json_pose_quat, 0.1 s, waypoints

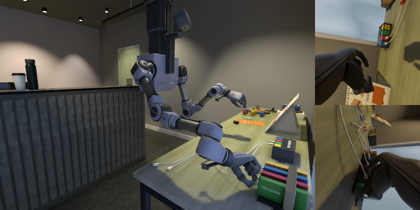R 728 -294 861, 73 2 -68, 12 98 16, 5, tips 16 31 108, 22 57 109, 5 45 63, -12 43 56, -28 40 51. L 513 349 1030, 47 50 -73, -84 51 -18, 15, tips 15 -26 108, 23 -67 109, 5 -44 74, -11 -40 66, -27 -38 60. Base. Camera 805 -929 1239, -65 74 -16, 75 66 0
{"right": {"position": [0.728, -0.294, 0.861], "rotation": [0.396, 0.085, 0.913, 0.049], "gripper": 0.005, "thumb": [0.016, 0.031, 0.108], "index": [0.022, 0.057, 0.109], "middle": [0.005, 0.045, 0.063], "ring": [-0.012, 0.043, 0.056], "little": [-0.028, 0.040, 0.051]}, "left": {"position": [0.513, 0.349, 1.030], "rotation": [0.355, -0.483, 0.794, 0.102], "gripper": 0.015, "thumb": [0.015, -0.026, 0.108], "index": [0.023, -0.067, 0.109], "middle": [0.005, -0.044, 0.074], "ring": [-0.011, -0.040, 0.066], "little": [-0.027, -0.038, 0.060]}, "base": [0.000, 0.000, 0.000]}

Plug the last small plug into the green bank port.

{"right": {"position": [0.727, -0.293, 0.863], "rotation": [0.401, 0.086, 0.911, 0.051], "gripper": 0.012, "thumb": [0.016, 0.025, 0.109], "index": [0.023, 0.064, 0.109], "middle": [0.005, 0.044, 0.068], "ring": [-0.012, 0.041, 0.060], "little": [-0.028, 0.038, 0.054]}, "left": {"position": [0.514, 0.350, 1.030]}}
